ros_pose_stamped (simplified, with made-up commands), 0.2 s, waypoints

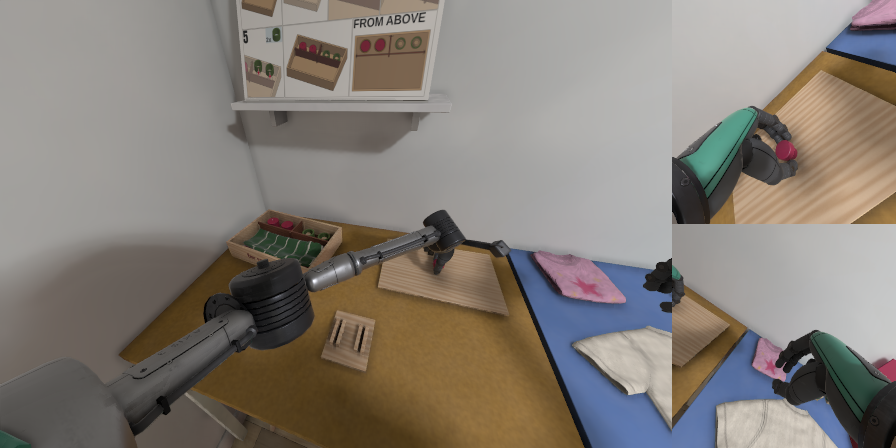R 500 -418 171, 32 0 -95, 94 -6 32, 16, tips 15 31 124, 23 62 125, 6 62 125, -10 40 66, -22 39 60. L 649 -129 30, 4 -2 -100, -97 24 -4, 31, tips 15 -24 124, 23 -69 126, 6 -69 126, -10 -40 66, -21 -39 59. Base. Head 14 26. Camera 165 22 490, 78 22 -58, 24 -97 -4
right_pose: {position: {x: 0.5004, y: -0.4183, z: 0.1711}, orientation: {x: 0.717, y: 0.677, z: 0.121, w: 0.111}}
right_gripper: {position: 0.0162}
right_thumb: {thumb_x: 0.0150, thumb_y: 0.0311, thumb_z: 0.1241}
right_index: {index_x: 0.0234, index_y: 0.0622, index_z: 0.1250}
right_middle: {middle_x: 0.0063, middle_y: 0.0624, middle_z: 0.1253}
right_ring: {ring_x: -0.0102, ring_y: 0.0402, ring_z: 0.0656}
right_little: {little_x: -0.0216, little_y: 0.0392, little_z: 0.0596}
left_pose: {position: {x: 0.6490, y: -0.1285, z: 0.0298}, orientation: {x: -0.616, y: 0.788, z: -0.018, w: 0.011}}
left_gripper: {position: 0.0305}
left_thumb: {thumb_x: 0.0148, thumb_y: -0.0235, thumb_z: 0.1243}
left_index: {index_x: 0.0234, index_y: -0.0691, index_z: 0.1256}
left_middle: {middle_x: 0.0064, middle_y: -0.0689, middle_z: 0.1256}
left_ring: {ring_x: -0.0102, ring_y: -0.0403, ring_z: 0.0664}
left_little: {little_x: -0.0212, little_y: -0.0390, little_z: 0.0594}
base: {forward: 0.0000, left: 0.0000, turn_left: 0.000}
head: {pan: 0.245, tilt: 0.458}

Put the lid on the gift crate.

right_gripper: {position: 0.0165}
right_thumb: {thumb_x: 0.0149, thumb_y: 0.0309, thumb_z: 0.1240}
right_middle: {middle_x: 0.0063, middle_y: 0.0631, middle_z: 0.1253}
right_ring: {ring_x: -0.0103, ring_y: 0.0402, ring_z: 0.0656}
right_little: {little_x: -0.0214, little_y: 0.0393, little_z: 0.0596}
left_pose: {position: {x: 0.6490, y: -0.1286, z: 0.0298}, orientation: {x: -0.616, y: 0.788, z: -0.018, w: 0.011}}
left_gripper: {position: 0.0218}
left_thumb: {thumb_x: 0.0148, thumb_y: -0.0275, thumb_z: 0.1243}
left_index: {index_x: 0.0234, index_y: -0.0631, index_z: 0.1256}
left_middle: {middle_x: 0.0064, middle_y: -0.0629, middle_z: 0.1256}
left_ring: {ring_x: -0.0103, ring_y: -0.0404, ring_z: 0.0656}
left_little: {little_x: -0.0214, little_y: -0.0394, little_z: 0.0592}
